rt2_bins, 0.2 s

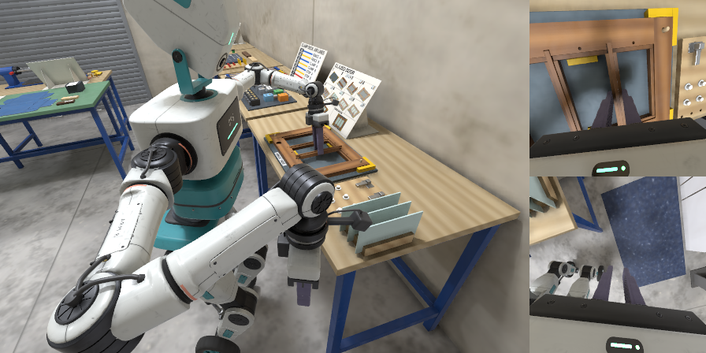R 371 -365 134, 0 0 -100, 0 -100 0, 24. L 400 366 29, 11 -23 -97, 43 -87 26, 21. Base. Camera 379 -660 629, -18 79 -58, 98 17 -7

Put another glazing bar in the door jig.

0 128 128 128 128 128 128 207 128 128 124 128 128 128 255 128 128 128
